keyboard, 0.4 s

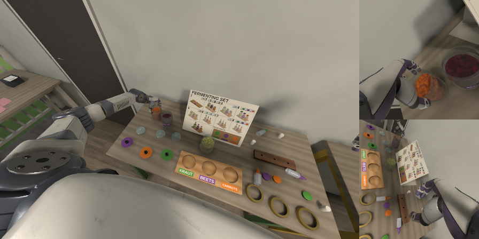R 567 342 132, 0 100 0, -50 0 87, 44, tips 15 17 124, 24 76 125, 6 77 125, -10 40 66, -21 39 60. L -181 659 615, 0 100 1, -54 0 -84, 75, tips 15 -1 124, 24 -92 125, 7 -92 125, -10 -40 66, -21 -39 59. Base. Head 20 52. Camera 769, 0 79 61, 100 0 0

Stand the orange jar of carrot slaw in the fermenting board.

L> x18 thumb 2 -26 -8 index -1 15 -1 middle -1 14 -3 ring 0 0 -3 little 1 -1 -3
